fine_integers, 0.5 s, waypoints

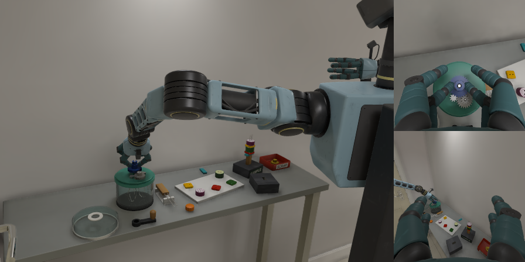R 420 -48 477, 40 91 -7, 92 -40 2, 112, tips 19 -66 131, 19 66 131, -19 66 131, -19 -66 131. L 395 622 156, 63 10 -77, 16 -99 0, 40, tips 19 28 131, 19 -28 131, -19 -16 132, -19 17 132. Base. Camera -729 581 648, 94 -14 -33, -13 -99 5
41968,-4815,47690,-15629,-10492,-14755,11170,1858,-6585,13116,1857,6568,13122,-1857,6568,13122,-1857,-6569,13122,39526,62189,15618,-28949,-2312,-10393,4002,1861,2809,13115,1857,-2813,13089,-1857,-1645,13194,-1857,1656,13193,0,0,0

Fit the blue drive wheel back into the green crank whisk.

41943,-4858,47696,-15621,-10488,-14763,11170,1858,-6583,13116,1857,6567,13123,-1857,6567,13123,-1857,-6567,13123,39487,62142,14770,-28956,-2309,-10379,4011,1861,2826,13126,1857,-2750,13169,-1857,-544,12842,-1857,522,12825,2,2,0
